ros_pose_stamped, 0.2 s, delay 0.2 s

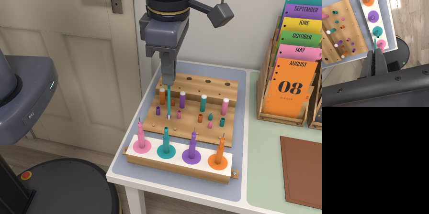R 508 -49 250, 0 0 -100, -17 -99 0, 5. Base. Camera 535 -436 537, -8 72 -69, 100 10 -2
pose: {position: {x: 0.5081, y: -0.0491, z: 0.2502}, orientation: {x: -0.996, y: 0.084, z: -0.002, w: 0.001}}
gripper: {position: 0.0046}
base: {forward: 0.0000, left: 0.0000, turn_left: 0.000}

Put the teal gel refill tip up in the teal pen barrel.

pose: {position: {x: 0.5030, y: -0.0574, z: 0.2373}, orientation: {x: -0.996, y: 0.084, z: -0.001, w: 0.000}}
gripper: {position: 0.0064}
base: {forward: -0.0002, left: 0.0000, turn_left: 0.000}
